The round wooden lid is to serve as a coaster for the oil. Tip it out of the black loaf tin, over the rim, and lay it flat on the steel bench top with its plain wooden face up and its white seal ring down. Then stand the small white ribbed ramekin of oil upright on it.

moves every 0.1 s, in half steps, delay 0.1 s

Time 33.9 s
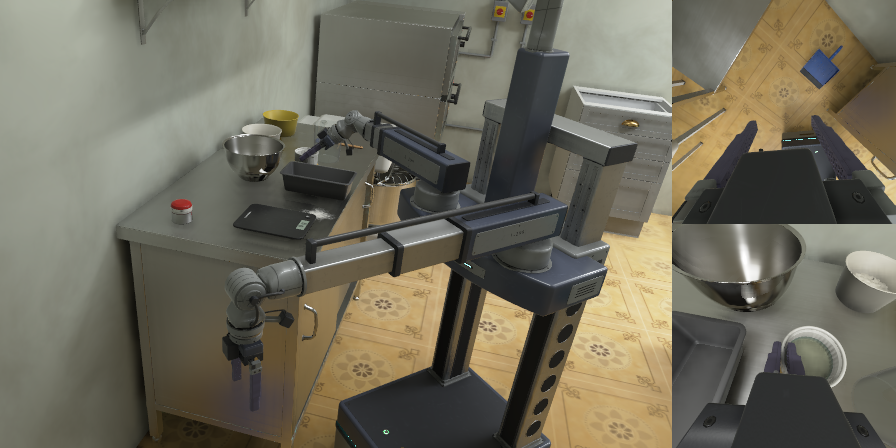C527 R482685735426566513515498599008e541644705 L471706458500600500449500586080e492644471

hold
R502496499
hold
hold
R502500499
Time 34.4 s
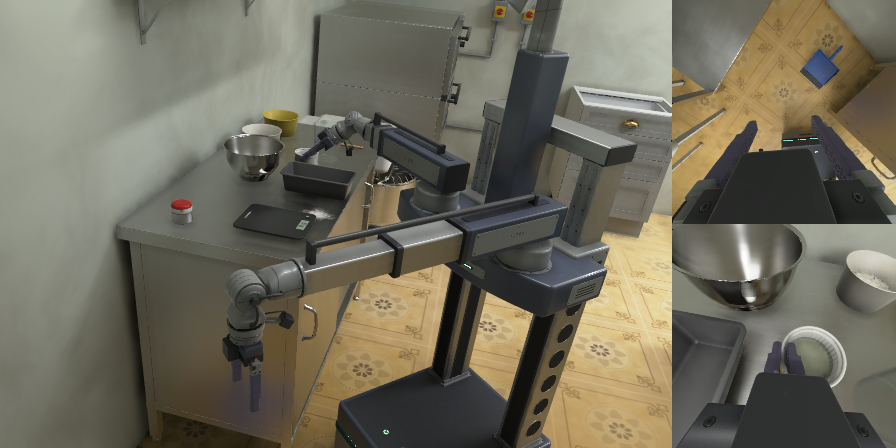C527 R482685735426566513515497599008e541644705 L471706458500600500449500586080e492644471

R502502499499500498526
hold
hold
hold
hold
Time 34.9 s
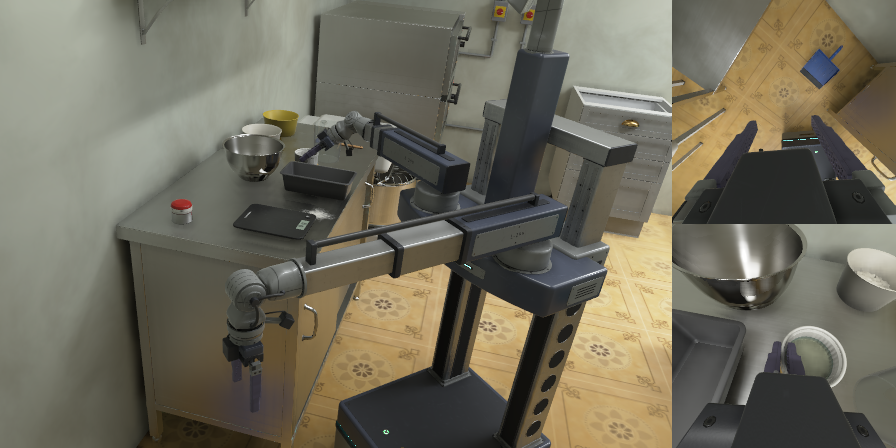C527 R482686735427567513515498599011e541644705 L471706458500600500449500586080e492644471

hold
hold
hold
R500494500501500502500
R500482500503500510500
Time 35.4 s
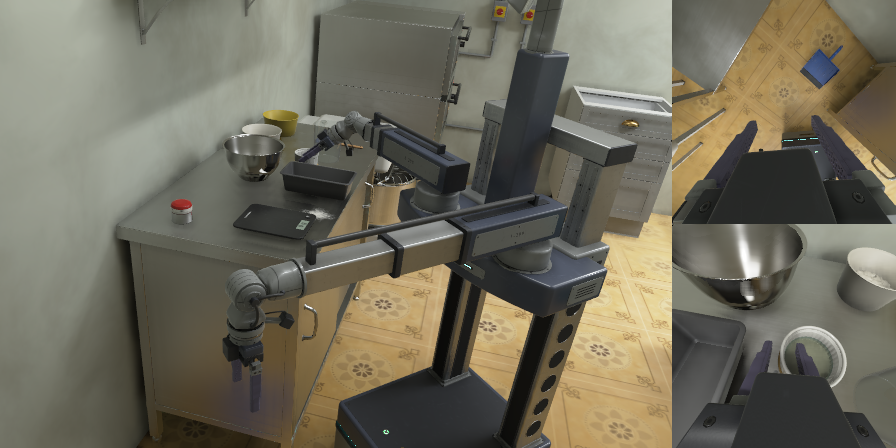C527 R482686735427567513515498599034e541644705 L471706458500600500449500586080e492644471

R504468498502500517500
R514454497504500525500
R527446495506498528507
R542438484506498531500
R550436475504494532530
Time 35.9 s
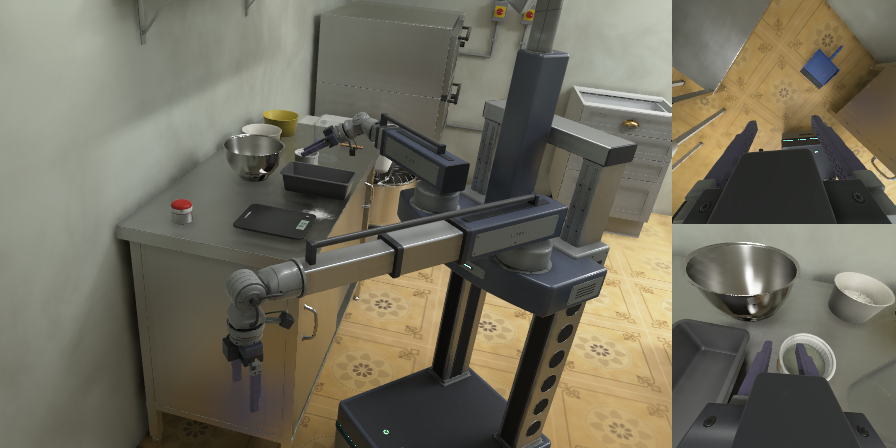C527 R485678735417554514515497599034e548644703 L471706458500600500449500586080e492644471

R544442467500490530500
R532450467499486523532
R522462470498486517500
R514474476498488513500
R507484487
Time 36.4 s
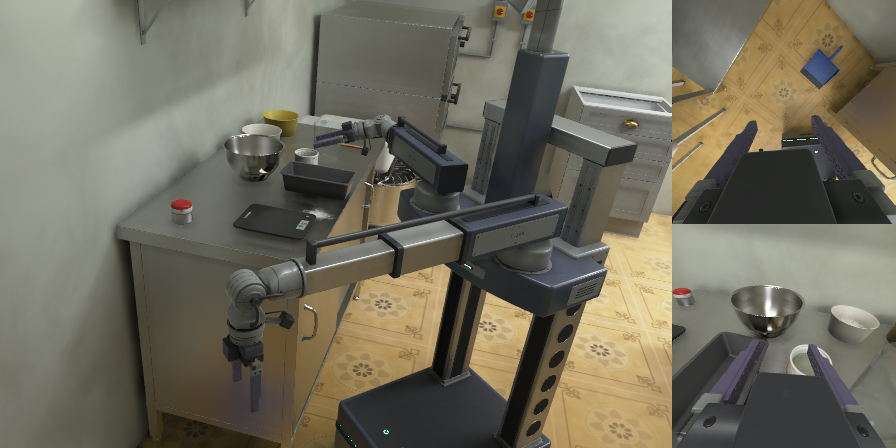C527 R495665727406534507507499600075e562644699 L471706458500600500449500586080e492644471

hold
hold
hold
R501498497
hold
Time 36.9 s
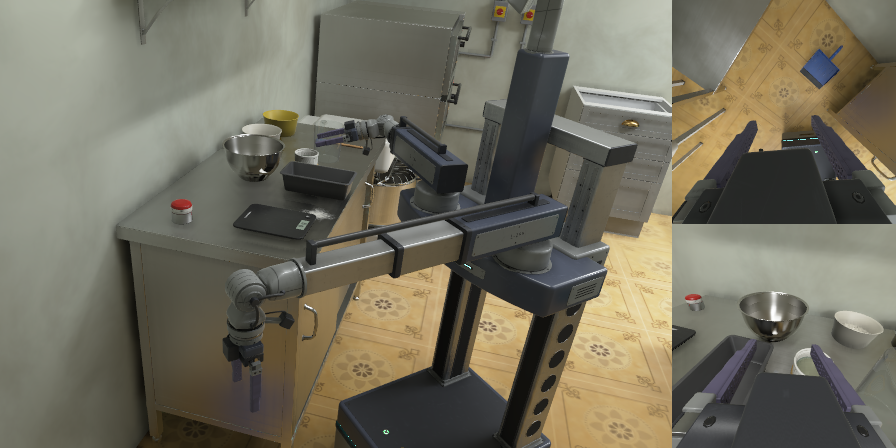C527 R496663726405531504504500600080e563644700 L471706458500600500449500586080e492644471

hold
R500498500
hold
hold
hold
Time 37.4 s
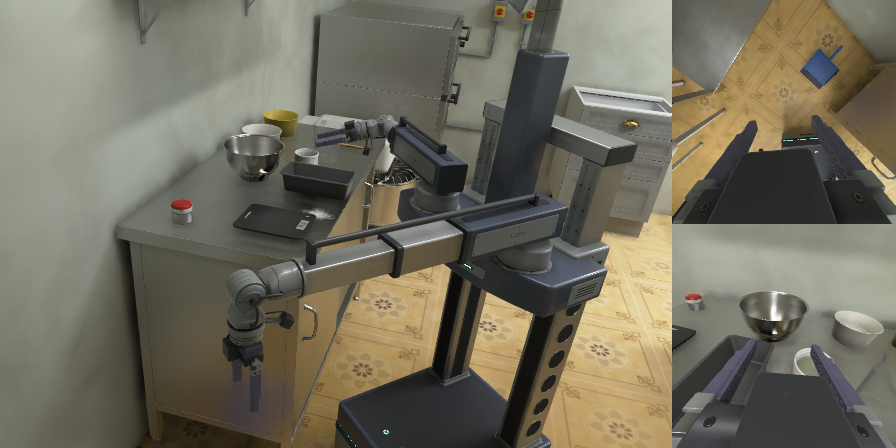C527 R496663726405531504504500600080e563644699 L471706458500600500449500586080e492644471

hold
hold
hold
hold
hold
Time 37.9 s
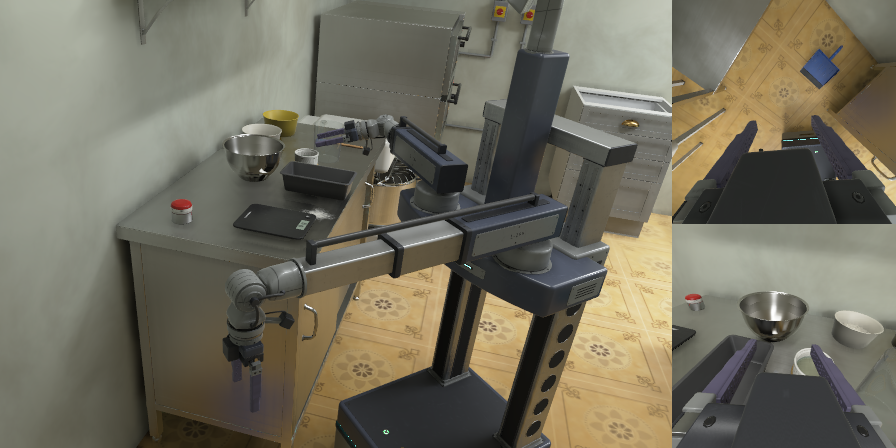C527 R496663726405531504504500600080e563644699 L471706458500600500449500586080e492644471

done
